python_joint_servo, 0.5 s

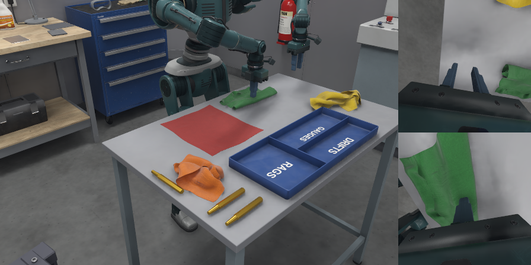R joints 83 9 -113 105 -103 68 9, 325 19 31, -1 1 -100, 100 0 -1, 0. L joints 86 73 -106 126 -103 74 55, 343 297 92, 1 0 -100, 0 -100 0, 33. Torso joints 470. Base. Camera 1262 -1114 665, -66 57 -49, 66 75 -2
right.servo_j([1.452, 0.162, -1.968, 1.834, -1.794, 1.193, 0.163])
right.gripper.move(0.000)
left.servo_j([1.509, 1.278, -1.853, 2.195, -1.800, 1.298, 0.956])
left.gripper.move(0.033)
torso.move(0.470)
base.move(0.000, 0.000, 0.000)

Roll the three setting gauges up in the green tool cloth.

right.servo_j([1.451, 0.165, -1.959, 1.779, -1.769, 1.189, 0.100])
left.servo_j([1.509, 1.277, -1.853, 2.194, -1.799, 1.298, 0.955])
